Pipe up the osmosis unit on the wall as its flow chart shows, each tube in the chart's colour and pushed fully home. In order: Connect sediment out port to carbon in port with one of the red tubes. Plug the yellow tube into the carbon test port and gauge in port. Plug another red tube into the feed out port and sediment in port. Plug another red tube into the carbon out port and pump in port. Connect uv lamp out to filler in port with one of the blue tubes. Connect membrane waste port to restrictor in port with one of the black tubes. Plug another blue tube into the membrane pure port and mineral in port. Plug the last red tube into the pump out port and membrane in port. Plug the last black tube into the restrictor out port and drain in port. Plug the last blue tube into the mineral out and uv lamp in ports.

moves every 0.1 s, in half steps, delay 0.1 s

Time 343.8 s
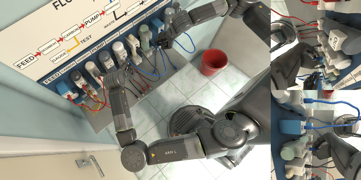C568 R507668387416553513555581520007t514535624i523556625m507558625r489543556l478542551e604630399 L469669358529516594506401515006t515463624i524442626m507442626r490457556l478459551e480652244

R496498507 L496496507
R500498504
hold
hold
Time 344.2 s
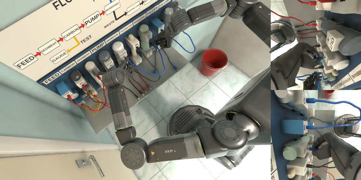C568 R506668388416553513555581520007t514535624i523556625m507558625r489543556l478542551e604630398 L468668359529516594506401515006t515463624i524442626m507442626r490457556l478459551e480652245

hold
R497498505t504523491i498487495m499489495 L499496506t503476490i498513495m499513493
R495498508 L496496510t503475489m499514493
R493496512t504523490i498487494m498488494 L494496513i497514495
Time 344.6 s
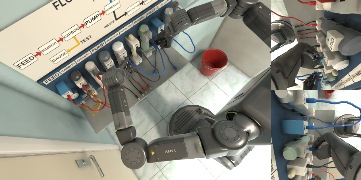C568 R506668388416554513555581520006t514536624i523556625m507558625r489543556l478542551e603630398 L468668359529516594506401515006t515463624i524442626m507442626r490457556l478459551e480652246

R489496517 L491496518
R488498519 L490496520
R487498520 L490496520
hold
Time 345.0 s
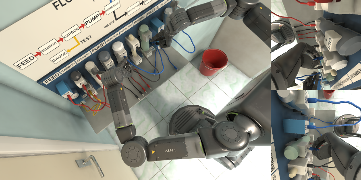C568 R504668389416554512555581520006t514536623i523556625m505558625r489543556l478542551e602630398 L467668360530516594506401515005t514463624i524442626m507442626r490457556l478459551e480653248

hold
hold
hold
hold
